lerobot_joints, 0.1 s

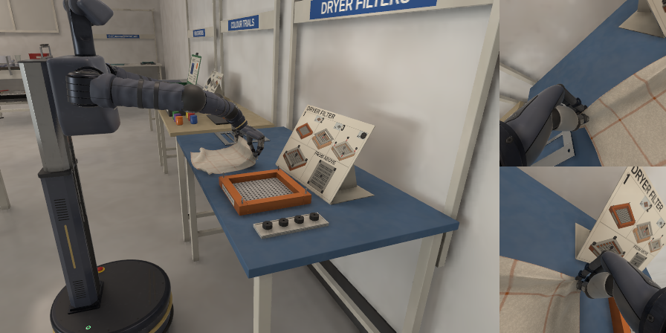R joints 85 14 -106 69 50 -66 88, 685 -72 922, 3 -2 -100, 95 -30 3, 0, tips 14 43 124, 22 54 127, 3 43 124, -12 47 122, -28 49 109. L joints 69 35 -79 81 43 -62 56, 672 183 921, 0 0 -100, -100 -5 0, 0, tips 14 -43 124, 22 -50 126, 4 -52 126, -13 -47 122, -28 -48 110. Torso joints 742. Base. Camera 265 -1396 1388, 27 90 -36, 96 -28 0
{"right_j1.pos": 84.8, "right_j2.pos": 13.9, "right_j3.pos": -105.9, "right_j4.pos": 69.5, "right_j5.pos": 49.9, "right_j6.pos": -66.1, "right_j7.pos": 88.4, "right_grip.pos": 0, "right_thumb_x.pos": 13.7, "right_thumb_y.pos": 42.9, "right_thumb_z.pos": 124.1, "right_index_x.pos": 21.6, "right_index_y.pos": 54.0, "right_index_z.pos": 126.5, "right_middle_x.pos": 3.4, "right_middle_y.pos": 43.0, "right_middle_z.pos": 123.6, "right_ring_x.pos": -12.4, "right_ring_y.pos": 46.9, "right_ring_z.pos": 121.9, "right_little_x.pos": -27.7, "right_little_y.pos": 48.9, "right_little_z.pos": 109.4, "left_j1.pos": 69.1, "left_j2.pos": 34.8, "left_j3.pos": -79.4, "left_j4.pos": 80.7, "left_j5.pos": 43.4, "left_j6.pos": -62.3, "left_j7.pos": 56.2, "left_grip.pos": 0, "left_thumb_x.pos": 14.1, "left_thumb_y.pos": -43.4, "left_thumb_z.pos": 124.4, "left_index_x.pos": 22.5, "left_index_y.pos": -50.5, "left_index_z.pos": 125.8, "left_middle_x.pos": 4.4, "left_middle_y.pos": -51.7, "left_middle_z.pos": 125.7, "left_ring_x.pos": -12.9, "left_ring_y.pos": -46.6, "left_ring_z.pos": 121.6, "left_little_x.pos": -27.9, "left_little_y.pos": -48.4, "left_little_z.pos": 109.7, "t1.pos": 742.2, "forward.pos": 0.0, "left.pos": 0.0, "turn_left.pos": 0.0}

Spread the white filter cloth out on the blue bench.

{"right_j1.pos": 82.0, "right_j2.pos": 11.0, "right_j3.pos": -105.1, "right_j4.pos": 60.7, "right_j5.pos": 51.0, "right_j6.pos": -62.1, "right_j7.pos": 84.2, "right_grip.pos": 0, "right_thumb_x.pos": 19.3, "right_thumb_y.pos": 73.6, "right_thumb_z.pos": 108.6, "right_index_x.pos": 19.3, "right_index_y.pos": 33.2, "right_index_z.pos": 117.2, "right_middle_x.pos": 4.6, "right_middle_y.pos": 38.0, "right_middle_z.pos": 120.5, "right_ring_x.pos": -12.5, "right_ring_y.pos": 47.9, "right_ring_z.pos": 122.0, "right_little_x.pos": -27.5, "right_little_y.pos": 49.3, "right_little_z.pos": 109.3, "left_j1.pos": 69.1, "left_j2.pos": 30.1, "left_j3.pos": -79.2, "left_j4.pos": 70.2, "left_j5.pos": 47.3, "left_j6.pos": -60.3, "left_j7.pos": 50.6, "left_grip.pos": 0, "left_thumb_x.pos": 19.2, "left_thumb_y.pos": -74.6, "left_thumb_z.pos": 108.3, "left_index_x.pos": 19.3, "left_index_y.pos": -31.2, "left_index_z.pos": 116.8, "left_middle_x.pos": 4.7, "left_middle_y.pos": -42.8, "left_middle_z.pos": 121.5, "left_ring_x.pos": -12.9, "left_ring_y.pos": -46.6, "left_ring_z.pos": 121.6, "left_little_x.pos": -27.9, "left_little_y.pos": -48.4, "left_little_z.pos": 109.7, "t1.pos": 742.2, "forward.pos": 0.0, "left.pos": 0.0, "turn_left.pos": 0.0}
